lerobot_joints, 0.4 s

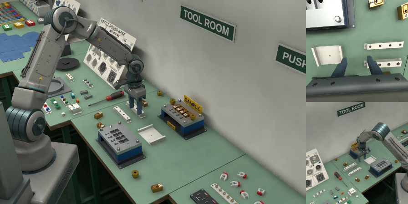R joints 9 40 -36 105 31 46 -16, 469 -290 89, 0 0 -100, 71 71 0, 54. Torso joints 512. Base. Camera -789 -606 943, 83 15 -53, 18 -98 0
{"j1.pos": 8.8, "j2.pos": 39.6, "j3.pos": -35.6, "j4.pos": 105.1, "j5.pos": 31.2, "j6.pos": 45.6, "j7.pos": -15.6, "grip.pos": 50, "t1.pos": 511.8, "forward.pos": 0.0, "left.pos": 0.0, "turn_left.pos": 0.0}

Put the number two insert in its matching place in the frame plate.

{"j1.pos": 8.4, "j2.pos": 50.3, "j3.pos": -33.9, "j4.pos": 86.7, "j5.pos": 32.7, "j6.pos": 53.1, "j7.pos": -8.6, "grip.pos": 50, "t1.pos": 511.5, "forward.pos": -0.4, "left.pos": 0.0, "turn_left.pos": 0.0}
